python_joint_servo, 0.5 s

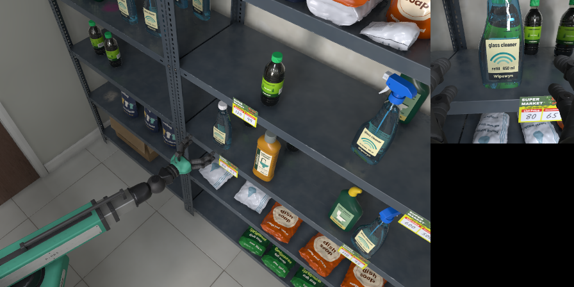R joints 59 24 60 89 -12 1, 510 -662 98, 68 -73 0, -73 -68 0, 114, tips 18 -65 147, 18 65 147, -18 65 147, -18 -65 147. Torso joints 654. Camera -386 -660 1275, 61 -4 -79, -6 -100 1
arm.servo_j([1.026, 0.024, 0.060, 1.556, -0.207, 0.012])
arm.gripper.move(0.114)
arm.move_thumb(0.018, -0.065, 0.147)
arm.move_index(0.018, 0.065, 0.147)
arm.move_middle(-0.018, 0.065, 0.147)
arm.move_ring(-0.018, -0.065, 0.147)
torso.move(0.654)

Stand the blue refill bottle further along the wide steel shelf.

arm.servo_j([1.026, 0.030, 0.066, 1.574, -0.216, -0.006])
torso.move(0.646)
